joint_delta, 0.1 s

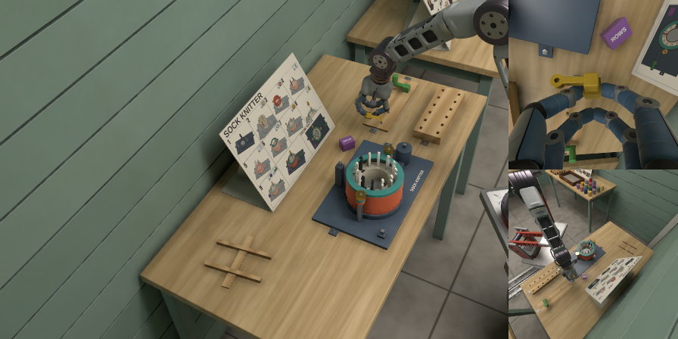R joints 49 24 110 -6 33 -23, 673 -435 108, 11 -21 -97, 92 -34 18, 15, tips 18 -16 145, 18 15 145, -18 5 144, -18 -4 144. Torso joints 312. Camera 1029 940 1335, 2 -69 -72, -99 8 -10

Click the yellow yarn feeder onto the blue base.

R502505469718610391485t501532481i500457469m500460466r500540466
